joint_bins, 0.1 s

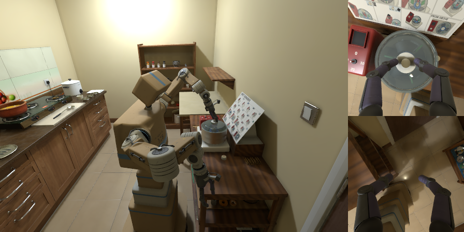R joints 123 48 -111 127 -83 -3 -78, 397 -340 142, 31 -14 -94, -42 -91 0, 57, tips 0 -37 146, 0 37 146. L joints 144 29 -125 112 -72 13 -82, 456 291 243, 39 17 -91, 38 -92 0, 34, tips 0 26 146, 0 -25 146. Torso joints 407. Base. Camera 337 -877 822, -16 89 -43, 99 16 -4

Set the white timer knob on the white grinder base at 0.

128 128 128 128 128 128 128 116 128 128 128 128 128 128 130 128 129 126 127 131 127 84 128 132 128 128 124 128 128 128 128 128
